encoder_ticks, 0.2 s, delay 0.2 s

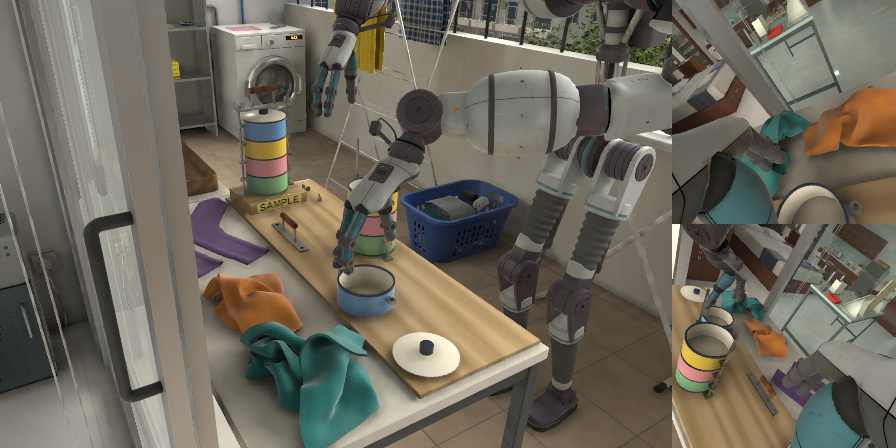R joints 100 62 -100 111 72 -47 26, 669 -238 283, 0 1 -100, 87 50 1, 119, tips 21 -14 152, 34 130 153, 9 130 154. L joints 76 33 -81 78 37 -69 73, 852 183 133, 0 0 -100, -94 -34 0, 119, tips 21 14 152, 34 -130 154, 9 -131 154. Torso joints 562. Base. Camera 1352 904 621, -46 -77 -45, -86 51 1
3181,2757,910,3309,2865,1518,2344,119,21,-14,152,34,130,153,9,130,154,2913,2426,1132,2934,2471,1263,2873,119,21,14,152,34,-130,154,9,-131,154,562,0,0,2048

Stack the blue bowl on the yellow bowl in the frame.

3182,2758,911,3310,2865,1517,2345,119,21,-14,152,34,130,154,9,130,154,2903,2422,1127,2924,2459,1278,2882,119,22,14,152,34,-130,153,9,-131,154,561,0,0,2048
